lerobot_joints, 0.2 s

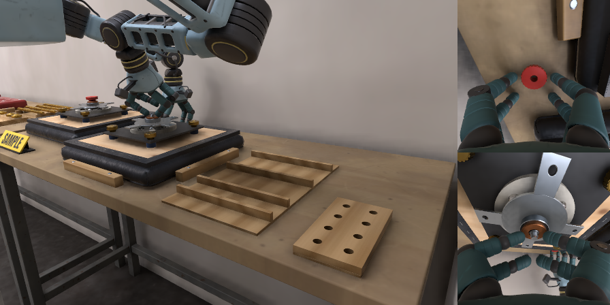R joints 56 28 -88 125 32 -93 -7, 378 -18 103, 43 8 -90, -18 98 0, 22, tips 19 -19 109, 19 19 109, -19 11 106, -19 -11 106. L joints 76 11 -106 42 -86 67 -158, 589 139 16, 0 0 -100, -98 17 0, 49, tips 18 33 131, 19 -33 131, -19 -33 131, -19 33 131. Torso joints 740. Base. Camera -182 -669 255, 76 58 -30, 60 -80 -3
{"right_j1.pos": 56.3, "right_j2.pos": 28.0, "right_j3.pos": -87.6, "right_j4.pos": 125.2, "right_j5.pos": 31.9, "right_j6.pos": -92.7, "right_j7.pos": -7.3, "right_grip.pos": 19, "right_thumb_x.pos": 18.6, "right_thumb_y.pos": -18.5, "right_thumb_z.pos": 109.4, "right_index_x.pos": 18.6, "right_index_y.pos": 19.4, "right_index_z.pos": 109.3, "right_middle_x.pos": -18.6, "right_middle_y.pos": 10.8, "right_middle_z.pos": 105.9, "right_ring_x.pos": -18.6, "right_ring_y.pos": -11.4, "right_ring_z.pos": 105.9, "left_j1.pos": 75.9, "left_j2.pos": 11.4, "left_j3.pos": -106.2, "left_j4.pos": 42.4, "left_j5.pos": -85.6, "left_j6.pos": 67.0, "left_j7.pos": -157.9, "left_grip.pos": 44, "left_thumb_x.pos": 18.4, "left_thumb_y.pos": 32.7, "left_thumb_z.pos": 131.3, "left_index_x.pos": 18.6, "left_index_y.pos": -32.6, "left_index_z.pos": 131.2, "left_middle_x.pos": -18.6, "left_middle_y.pos": -32.8, "left_middle_z.pos": 130.8, "left_ring_x.pos": -18.6, "left_ring_y.pos": 32.6, "left_ring_z.pos": 131.3, "t1.pos": 739.9, "forward.pos": 0.0, "left.pos": 0.0, "turn_left.pos": 0.0}

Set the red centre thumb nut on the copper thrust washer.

{"right_j1.pos": 56.3, "right_j2.pos": 28.1, "right_j3.pos": -87.7, "right_j4.pos": 125.2, "right_j5.pos": 31.8, "right_j6.pos": -92.6, "right_j7.pos": -7.3, "right_grip.pos": 6, "right_thumb_x.pos": 18.6, "right_thumb_y.pos": -16.5, "right_thumb_z.pos": 108.4, "right_index_x.pos": 18.6, "right_index_y.pos": 16.4, "right_index_z.pos": 107.8, "right_middle_x.pos": -18.6, "right_middle_y.pos": 10.7, "right_middle_z.pos": 105.9, "right_ring_x.pos": -18.6, "right_ring_y.pos": -11.2, "right_ring_z.pos": 105.9, "left_j1.pos": 75.9, "left_j2.pos": 11.4, "left_j3.pos": -106.2, "left_j4.pos": 42.4, "left_j5.pos": -85.6, "left_j6.pos": 67.0, "left_j7.pos": -157.9, "left_grip.pos": 28, "left_thumb_x.pos": 18.4, "left_thumb_y.pos": 21.7, "left_thumb_z.pos": 131.3, "left_index_x.pos": 18.6, "left_index_y.pos": -21.6, "left_index_z.pos": 131.2, "left_middle_x.pos": -18.6, "left_middle_y.pos": -22.3, "left_middle_z.pos": 130.8, "left_ring_x.pos": -18.6, "left_ring_y.pos": 21.6, "left_ring_z.pos": 131.3, "t1.pos": 739.8, "forward.pos": 0.0, "left.pos": 0.0, "turn_left.pos": 0.0}
